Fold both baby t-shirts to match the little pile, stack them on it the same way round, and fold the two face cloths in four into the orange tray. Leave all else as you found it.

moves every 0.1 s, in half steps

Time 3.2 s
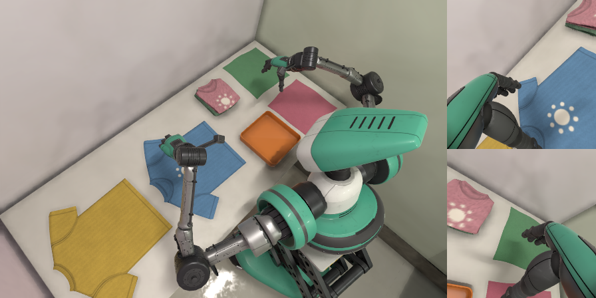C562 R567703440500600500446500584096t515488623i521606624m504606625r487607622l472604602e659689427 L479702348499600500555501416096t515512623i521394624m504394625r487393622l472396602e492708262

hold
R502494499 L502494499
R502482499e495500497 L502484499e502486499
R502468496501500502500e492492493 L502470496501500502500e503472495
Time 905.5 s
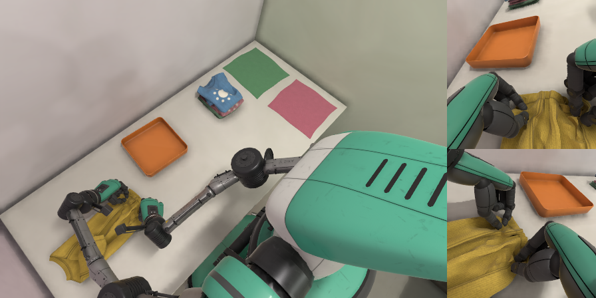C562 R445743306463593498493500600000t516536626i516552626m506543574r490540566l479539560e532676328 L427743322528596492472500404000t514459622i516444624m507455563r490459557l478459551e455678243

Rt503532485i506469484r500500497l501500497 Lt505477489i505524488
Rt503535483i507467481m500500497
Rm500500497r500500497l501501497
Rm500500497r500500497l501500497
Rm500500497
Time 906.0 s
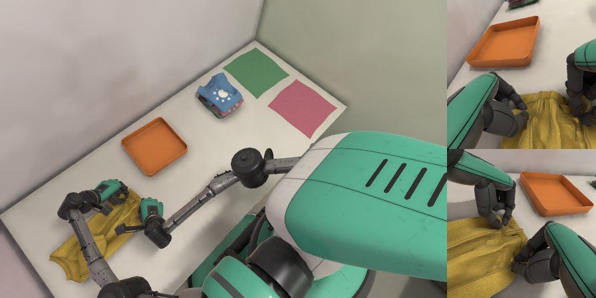C562 R444743306463593498493500600000t516537625i517551626m507543569r490540562l479540555e532676328 L427743322528596492472500404000t514459622i516444624m507455563r490457556l478458551e455678243

Ri507468482m500500497r500500497l500500498
R499508501m500500497l500500498
Rm500500497r500501497 L499506499
R500506503m500500497l500501498
Rm500501498r500501498
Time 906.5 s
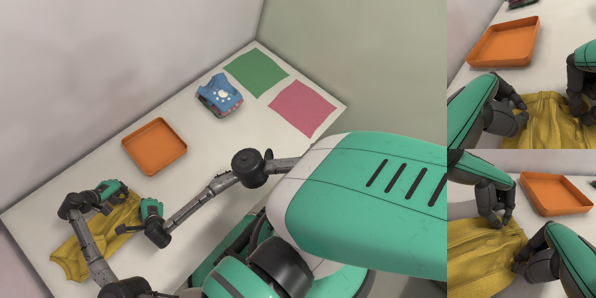C562 R444743306462593498493500600000t516537625i517551626m507543565r490540558l479540552e532676328 L427743322528596492472500404000t514458622i516444624m507455563r490457556l478458551e455678243

Rm500501498r500501499
Rr500501499l500501499
Rm500501499
Rr499501499
Rr499501499 L500508500
R499508501r499502499
hold
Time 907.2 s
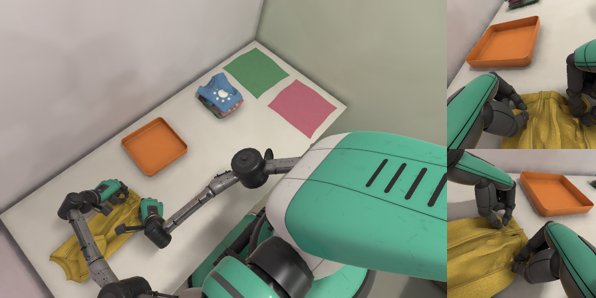C562 R444743306462593498493500600000t516537625i517551626m507545563r490543556l478541551e532676328 L427743322528596492472500404000t514459622i516444624m507455563r490457556l478458551e455678243

R500506503r500501500 L499506499
hold
hold
hold
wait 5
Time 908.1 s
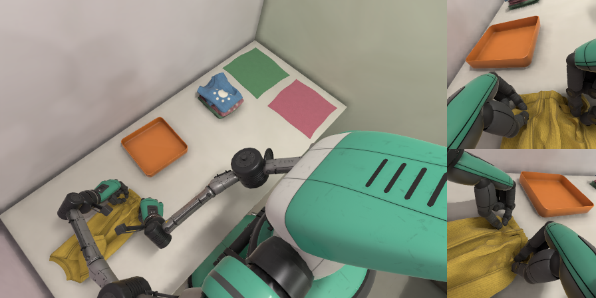C562 R444743306462593498493500600000t515537625i517551626m507545563r490543556l478541551e532676328 L427743322528596492472500404000t514458622i516444624m507455563r490457556l478458551e455678243

R501502501 L501500501
R503496503e507510501 L501494504
R506490503e511512506 L503488506t505476489
R510486504500502500500e510512510 L506482506
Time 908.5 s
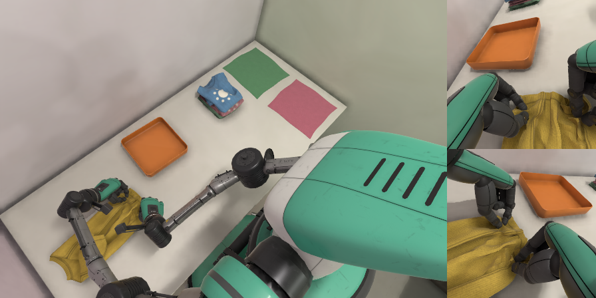C562 R445741306463593498493500600000t515537625i517551626m507545563r490543556l478541551e534678328 L427742323528596492472500404000t514458622i516444624m507455563r490457556l478458551e455677242

R516486501e512510514 L511482508
R518490501e514514517 L516488510i505525488
R523494503e517516517 L521492510
R525496502e519518518 L526494508
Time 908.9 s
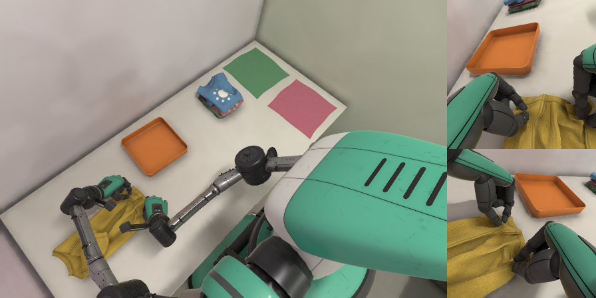C562 R449739307463593498494500600000t515537625i517551626m507545563r490543556l478541551e536680332 L431739325528596492472500404000t514459622i516444624m507455563r490457556l478458551e455677241

R530496501 L530494507t505475488i505526487
R534498500 L533498507
R534498500 L531498505
R531498500e523518517 L531498505
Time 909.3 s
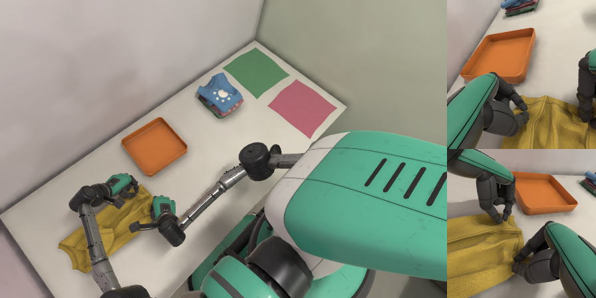C562 R456739307462593498494500600000t515537625i517551626m507545563r490543556l478541551e540683336 L437739326528596492472500404000t514459623i517444624m507455563r490457556l478458551e456678238

R530500501e524522512 L531498505
R530500501e524522510 L531500505
R527500501 L528498505
R527500501 L528500505
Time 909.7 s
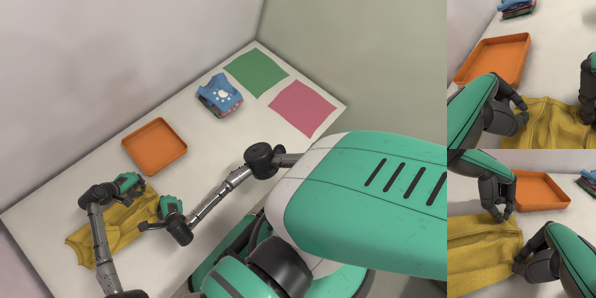C562 R461739308462593498494500600000t515537625i517551626m507545563r490543556l478541551e545687339 L443739328528596492472500404000t514459623i517444624m507455563r490457556l478458551e456679236

R527500501 L530500504
R525500502 L530500504
R525500502 L530500504
R525502502 L530500504
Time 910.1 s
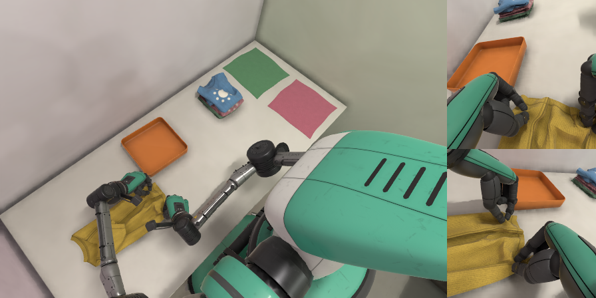C562 R467739308462593498494500600000t515537625i517551626m507545563r490543556l478541551e548689342 L449739329528596492472500404000t514459623i517444624m507455563r490457556l478458551e457680234

R524500501 L528500502
R521500501 L524500501
R517500500 L518500501
R511500500 L516500501
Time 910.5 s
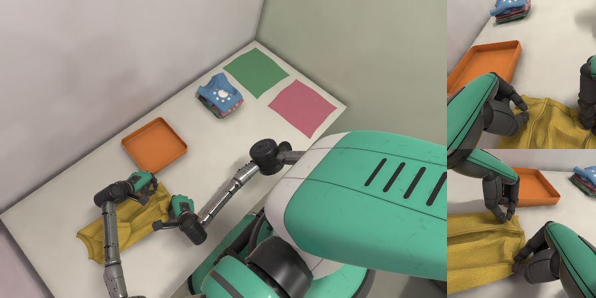C562 R471739309462593498494500600000t515537625i517551626m507545563r490543556l478541551e550690344 L453739329528596492472500404000t514459623i517444624m507455563r490457556l478458551e457680233

R507500501
hold
hold
L500498500
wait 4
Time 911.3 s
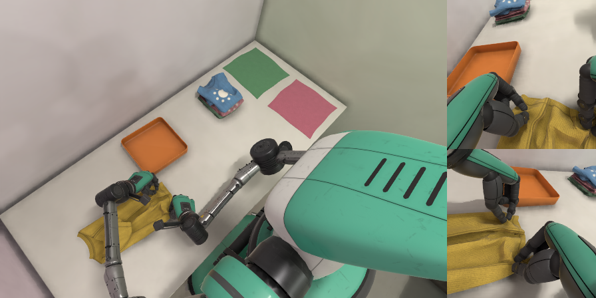C562 R471739309462593498494500600000t515537625i517551626m507545563r490543556l478541551e551690345 L454739329528596492472500404000t514459623i517444624m507455563r490457556l478458551e457681233

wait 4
B498495500
B495486500
B491476500
B488468501
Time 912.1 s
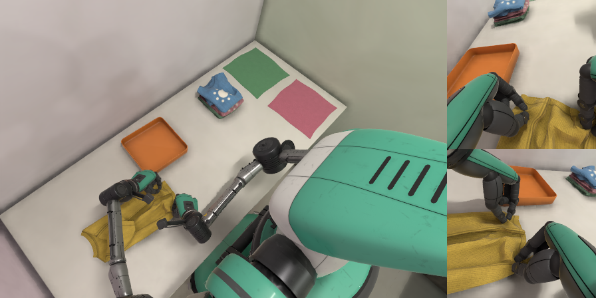C562 R475739311463593498494500600000t515537625i517551626m507545563r490543556l478541551e556690347 L458739331528596492472500404000t514459622i517444624m507455563r490457556l478458551e462681235

B484460501
R503498500500498500500 B482454501
B480449501
B480448501
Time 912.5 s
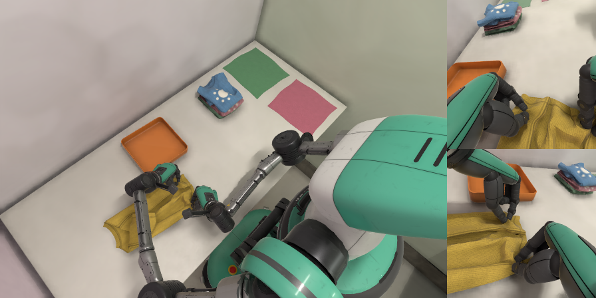C562 R493739319463593498493500600000t515537625i517551626m507545563r490543556l478541551e573690355 L476739339528596492472500404000t514459622i517444624m507455563r490457556l478458551e480681243

B480448501
B481450501
B482454501
B484461500
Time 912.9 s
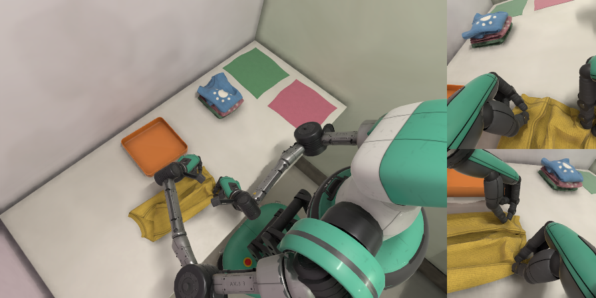C562 R513739328463593497493500600000t515537625i517551626m507545563r490543556l478541551e593690364 L496739348528596492473500404000t514459623i517444624m507455563r490457556l478458551e500681252

B487469500
B491478500
B496488501
hold
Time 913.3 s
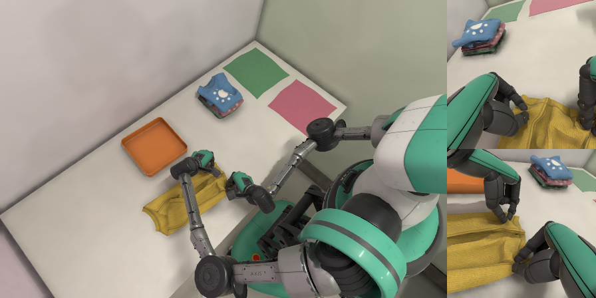C562 R523738332462593497493500600000t515537625i517551626m507545563r490543556l478541551e602690368 L506738353528596492473500404000t514459623i517444624m507455563r490457556l478458551e509681256

hold
hold
hold
hold
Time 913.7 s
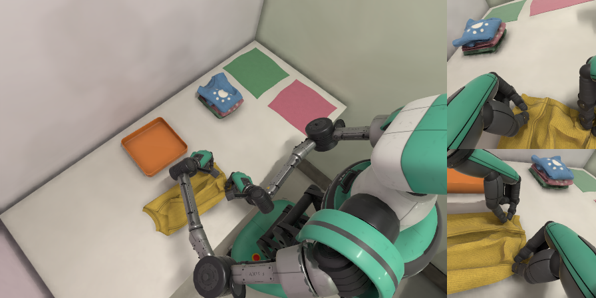C562 R522739332463593497493500600000t515537625i517551626m507545563r490543556l478541551e602690369 L505739352528596492473500404000t514459623i517444624m507455563r490457556l478458551e509681256

hold
hold
R500500500 L500500500
R506500506 L506500506
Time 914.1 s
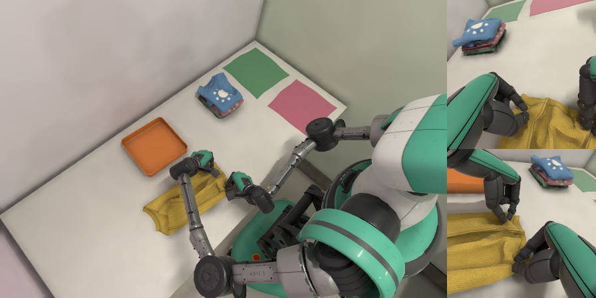C562 R523739332463593497493500600000t515537625i517551626m507545563r490543556l478541551e602690369 L505739352528596492473500404000t514459623i517444624m507455563r490457556l478458551e509681256

R513498513 L513498513
R521498521 L520498520
R528498525 L524498524
R531500528 L530498527
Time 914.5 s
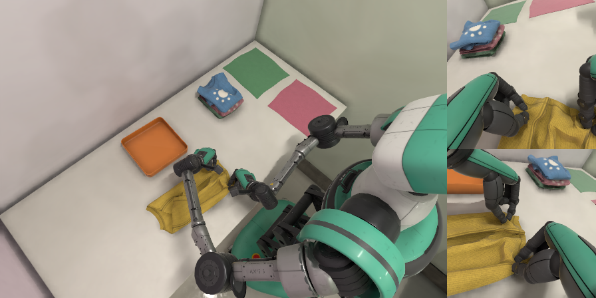C562 R526739336463593497493500600000t515537625i517551626m507545563r490543556l478541551e605691373 L509739356528596492473500404000t514459623i517444624m507455563r490457556l478458551e510682258

R533500532 L531498528
R534500534500498500500e531494537 L531498531500498500500
R536498532e531492537 L530500530
R534498534e533494535 L530498530
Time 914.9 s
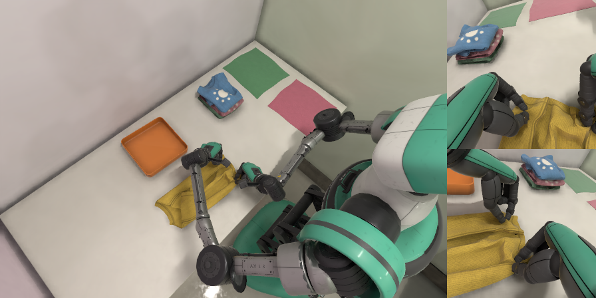C562 R533738342462593497492500600000t515537625i517551626m507545563r490543556l478541551e612690380 L515738362528596492474500404000t514459623i517444624m507455563r490457556l478458551e511683263

R536500532e534496531 L531500528
R534500534 L530498530
R536498532 L528498528
R536500532 L528498528
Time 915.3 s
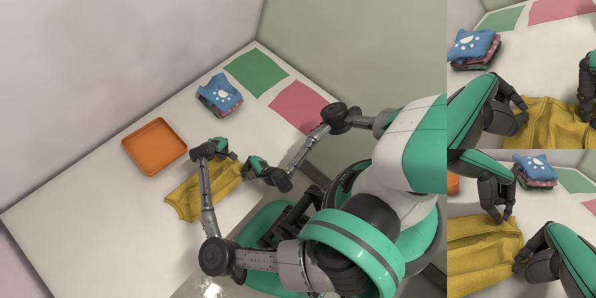C562 R540738350462593497492500600000t515537625i517551626m507545563r490543556l478541551e619689386 L521738368528596492474500404000t514459623i517444624m507455563r490457556l478458551e512684268

R534500531500498500500 L528500528501498501500
R534500534500496500500e537484531 L528500528501496501500
R533498535501496499500 L528500528500494500500
R533498535500494500500 L528500528500494500500
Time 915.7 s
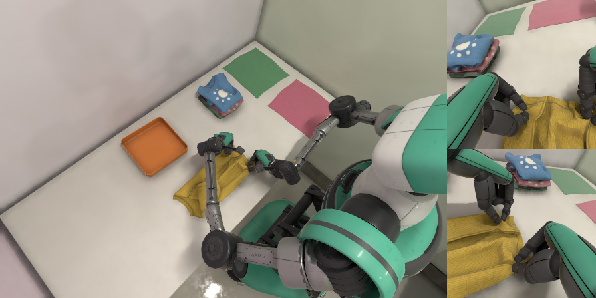C562 R547738356463593496490500599000t515537625i517551626m507545563r490543556l478541551e627686393 L526739374528596493476500403000t514459623i517444624m507455563r490457556l478458551e514685272

R533498535500492500500 L526500528500492500500
R533500538500490500500 L526498528500492500500
R530500538500492500500 L524498530500492500500
R529500539500492500500e547470527 L524500530501490501500
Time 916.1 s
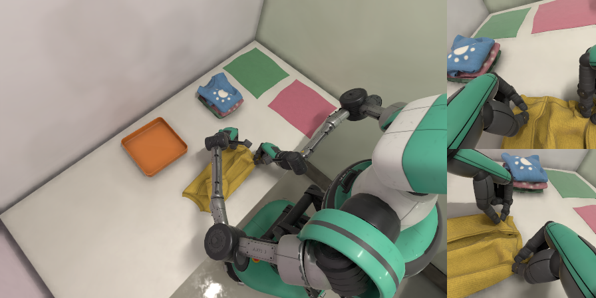C562 R553738364463593494484500599000t515537625i517551626m507545563r490543556l478541551e637682399 L531739380529596494481500402000t514459622i517444624m507455563r490457556l478458551e516686277

R529498539500492500500e547466527 L521500530501490501500
R529498539500490500500 L521498530500492500500
R529498539500490500500 L521498530500492500500
R527500541500492500500 L520498528500490500500
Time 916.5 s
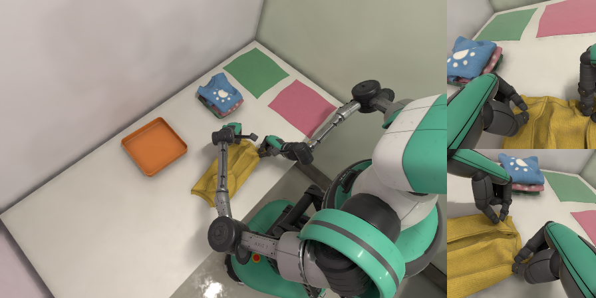C562 R558738372463593492477500597000t515537625i517551626m507545563r490543556l478541551e647676403 L535739387529596496487500401000t514459622i517444624m507455563r490457556l478458551e518687281

R527500541500492500500 L520500525500490500500
R526498539500490500500 L519500527500490500500
R524498541500488500500 L519500527501488501500
R524498544500486500500 L514498528501486501500
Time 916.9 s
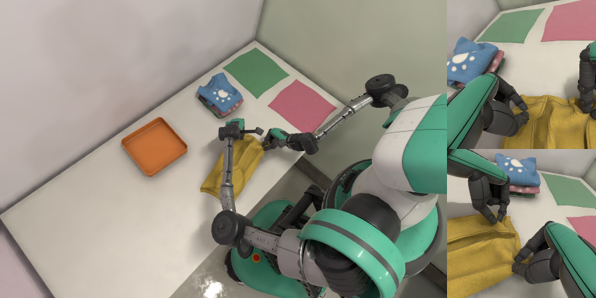C562 R563738381464593489471500596000t515537625i517551626m507545563r490543556l478541551e657670406 L539739393529596498495500400000t514459622i517444624m507455563r490457556l478458551e521687286

R523498545499486499500e544458507 L514498528500484500500e507498518
R522496547499486499500 L513498530500484500500
R517498548500486500500 L514500528500486500500
R516498547500484500500 L510498527501486501500
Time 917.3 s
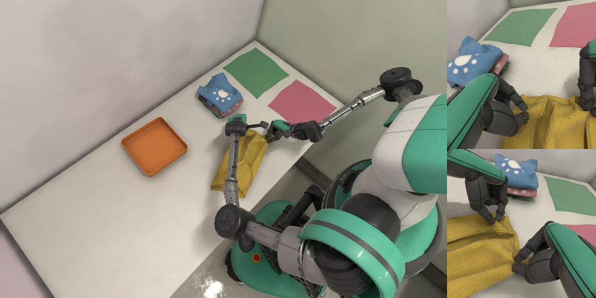C562 R567738390466593486461500592000t515537625i517551626m507545563r490543556l478541551e666662407 L542739399529596501506500400000t514459622i517444624m507455563r490457556l478458551e523687290

R513498547501484499500 L509496525503486500500
R513496547501484499500 L504498524503484500500
R509496545500484500500 L503500523500482500500
R506498548500482500500 L499498521499480501500
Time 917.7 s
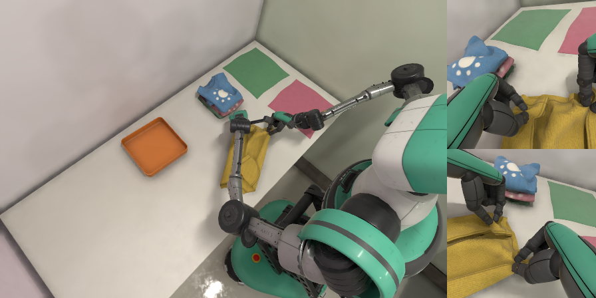C562 R569738399469593482450500587000t515537625i517551626m507545563r490543556l478541551e672657406 L543738404529596505517500401000t513459622i517444624m507455563r490457556l478458551e526688293

R502498549501480499500 L497496523500480500500
R497496551501480499500 L493498521500480500500
R496494550501480499500 L494498520500478500500
R492494545500478500500 L494496514501478501500
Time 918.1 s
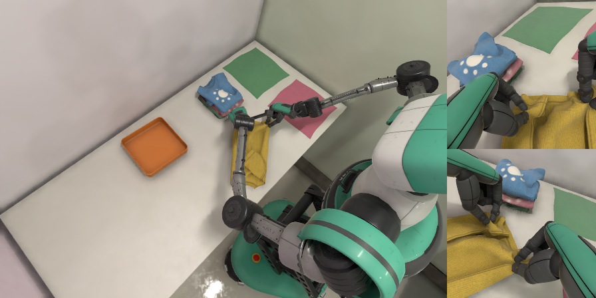C562 R569738409473594479439500579000t515537625i517551626m507545563r490543556l478541551e673654407 L541738408528596509531500405000t513458622i517444624m507455563r490457556l478458551e528688296

R489494540500478500500 L496496510501478501500
R485494533501480501500 L496496507501478501500
R485494527504480501500e482486510 L497496503503480503500
R485494524506480503500 L496494499504480501500
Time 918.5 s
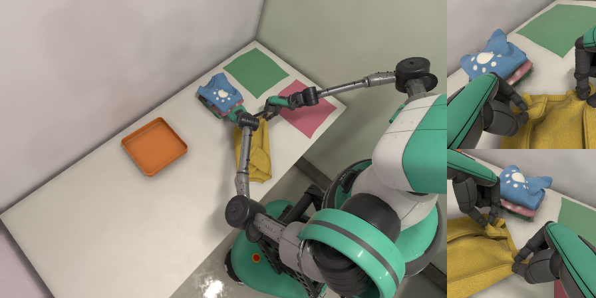C562 R566737416476594476427499569000t515537625i517551626m507545563r490543556l478541551e671651408 L540737410525596514545501411000t513458622i517444624m507455563r490457556l478458551e530689296

R485492524506478503500 L493494496504480501500
R486494520503480503500 L493494496503480503500
R487492518503484503500 L494496494503482503500
R490492513503486503500 L496494496503486503500
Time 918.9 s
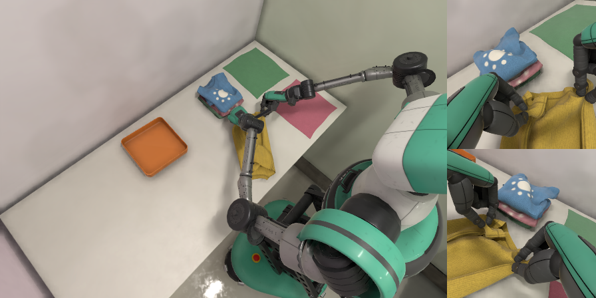C562 R563736420478594475418496558000t515537625i517551626m507545563r490543556l478541551e667648410 L539736410522596520557504418000t513458622i517444624m507455563r490457556l478458551e532691295

R493494510503490500500 L496496493501490501500
R496496504503494500500 L499496496501494501500
hold
L500500500
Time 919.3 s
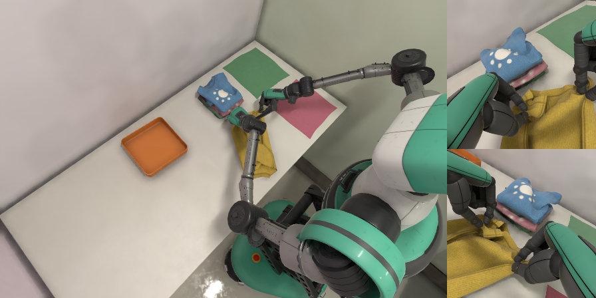C562 R562735421479595476416495553000t515537625i517551626m507545563r490543556l478541551e665647411 L538735409520595522561506421000t513458622i517444624m507455563r490457556l478458551e532692294

hold
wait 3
R500494503 L501494501
R501488507501498501500 L504488504500498500500
R504484513503496503500 L507482507501496501500e499496507
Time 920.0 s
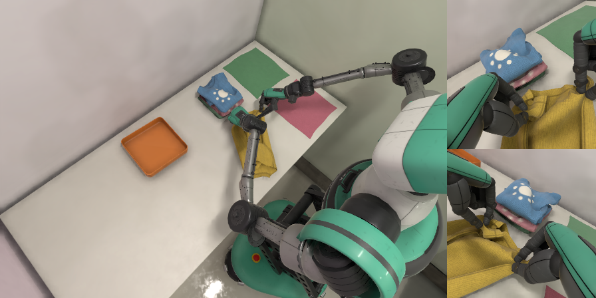C562 R562734422478595476415494553000t515537625i517551626m507545563r490543556l478541551e665646411 L539735409519596522561506421000t513458622i517444624m507455563r490457556l478458551e533692294

R504480516503494506500 L509478508504494501500e499496507
R504476518503494506500 L507476510504494504500
R502470518504494504500 L509472511504494504500
R502470518504494504500 L507472510504492504500
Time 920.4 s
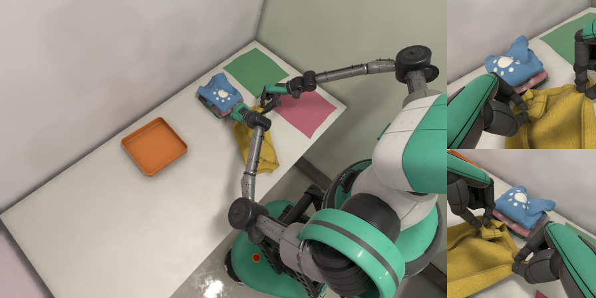C562 R563730426476594477414490549000t515537625i517551626m507545563r490543556l478541551e667643411 L540730411516595526564509424000t513458622i517444624m507455563r490457556l478458551e533691296

R500470517504494504500 L506470508506492503500
R500472517506494506500 L504472507506494506500
R497472514506494506500 L503470508506494506500
R497470514504494507500 L503470508506494506500
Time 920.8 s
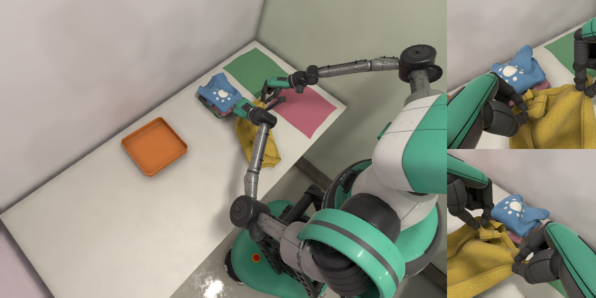C562 R562724429473594479412485545000t515537625i517551626m507545563r490543556l478541551e669642410 L541724413512595530568514428000t513458622i517444624m507455563r490457556l478458551e534691297

R497470514504494507500 L500470508506494506500
R497470514504494507500 L499470507506494506500
R496470513504494507500 L500470508506494506500
R496472513503496506500 L499470507506496506500
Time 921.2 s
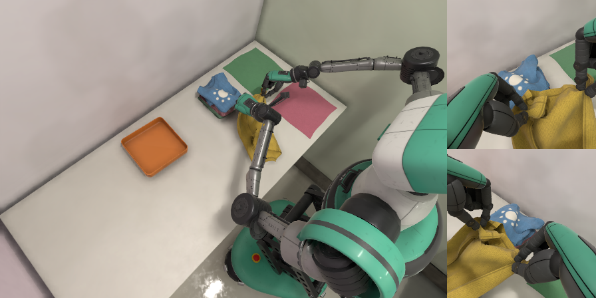C562 R561718432470593480411480541000t515537625i517551626m507545563r490543556l478541551e671643409 L540718415507594534570520431000t513458622i517444624m507455563r490457556l478458551e535690299

R496474510504496504500 L499474507504496504500
R494478509504496504500 L499480504503496503500
R494484506 L497486503503496503500
R497490503 L497492500
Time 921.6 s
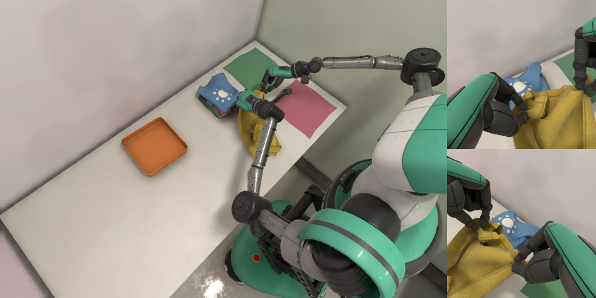C562 R560714434468593482411476538000t515537625i517551626m507545563r490543556l478541551e672643409 L540714416503593536571523434000t513458622i517444624m507455563r490457556l478458551e535690300

hold
hold
hold
hold
R500500500
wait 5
L500498500
hold
hold
hold
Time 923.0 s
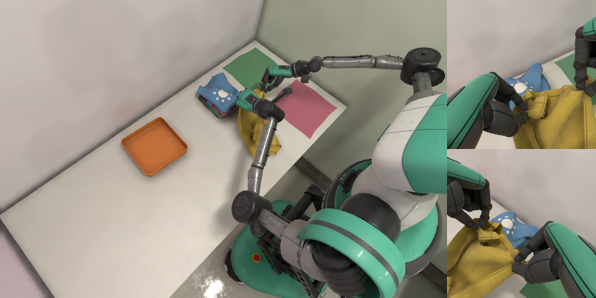C562 R560713434467593481411476538000t515537625i517551626m507545563r490543556l478541551e672643409 L540713416503593537571524434000t513458622i517444624m507455563r490457556l478458551e535690300

R499494499501498501500 L500494497
R497488497501496501500 L499488496500498500500
R496482496501496499500 L499482493500496500500
R493478496501496499500 L499478493500496500500e492494500
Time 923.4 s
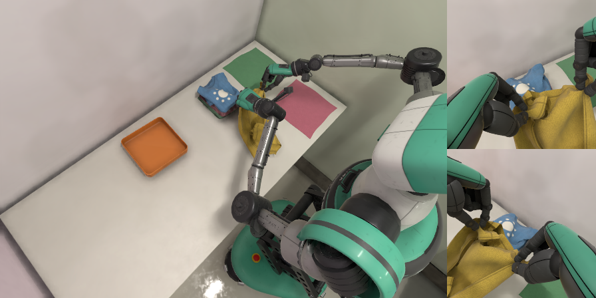C562 R559711434468593482410476536000t515537625i517551626m507545563r490543556l478541551e672643409 L540711415502593537573524435000t513458622i517444624m507455563r490457556l478458551e535690300

R491474494503494500500 L497474489500496500500
R490472493503494500500 L496472487500494500500
R490472490501494501500 L496472487500494500500
R490474487500494500500 L496472487500494500500
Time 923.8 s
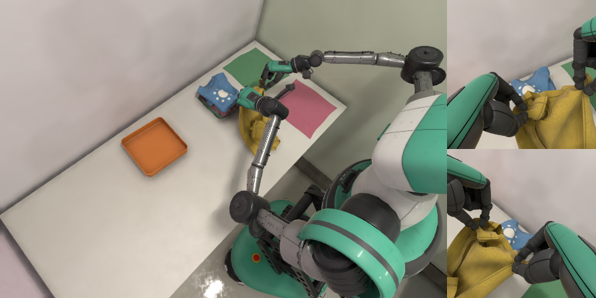C562 R558706432468593482409475532000t515537625i517551626m507545563r490543556l478541551e672642409 L539705413501593537575524438000t513458622i517444624m507455563r490457556l478458551e534689300

R491476489500494500500 L494474486500496500500
R490476490 L494478486500496500500
R490480493500496500500 L496484487500496500500
R493486493 L497488492
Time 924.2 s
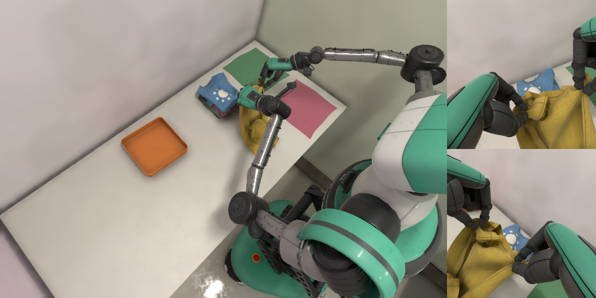C562 R556701430469593481408475529000t515537625i517551626m507545563r490543556l478541551e671641409 L538701410500593537577524440000t513458622i517444624m507455563r490457556l478458551e533689299

L497494494500498500500
hold
hold
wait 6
B501500500
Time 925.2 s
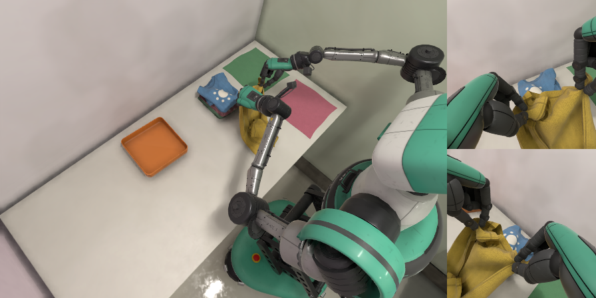C562 R556701430469593481407475529000t515537625i517552626m507545563r490543556l478541551e671641409 L537701410500593537577524441000t513458622i517444624m507455563r490457556l478458551e532689299

R499498499 B507500499
B516500499
B525500498
B531500498
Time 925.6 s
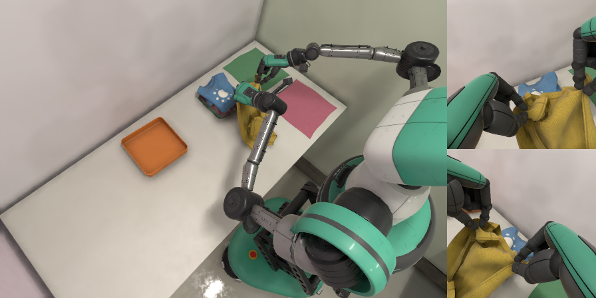C562 R551701435469593481408475529000t515537625i517552626m507545563r490543556l478541551e667640413 L533700415500593538577524441000t513458622i517444624m507455563r490457556l478458551e528689303

B534500498
B533500498
B529500498
B521500499
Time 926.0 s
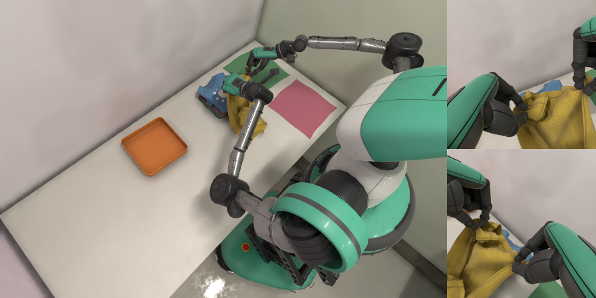C562 R542701444469593481408476530000t515537625i517552626m507545563r490543556l478541551e659640422 L524701425500593537577524440000t513458622i517444624m507455563r490457556l478458551e519689313

B512500499
hold
hold
hold
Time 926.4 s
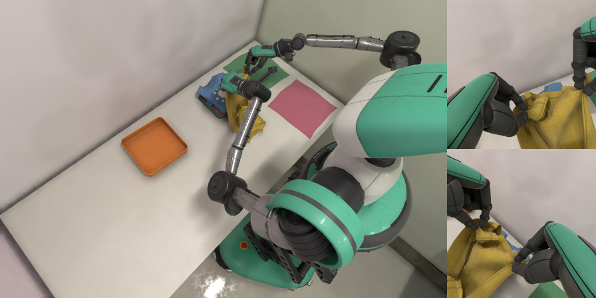C562 R541701445469593481408475530000t515537625i517552626m507545563r490543556l478541551e657640424 L523701426500593537576524440000t513458622i517444624m507455563r490457556l478458551e517689315

hold
hold
hold
hold
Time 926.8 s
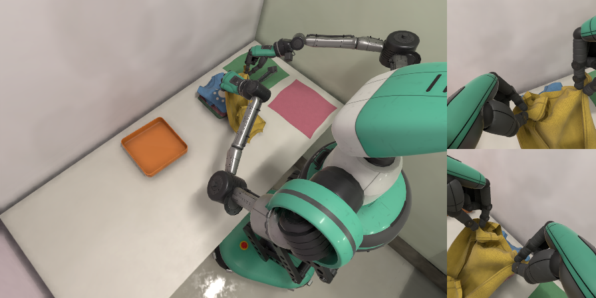C562 R541701446469593481408476530000t515537625i517552626m507545563r490543556l478541551e657640424 L523701426500593537576524440000t513458622i517444624m507455563r490457556l478458551e517689315

R496500501 L496500501
R490502504 L490502504
R482506507 L482504507
R478508512 L478508509
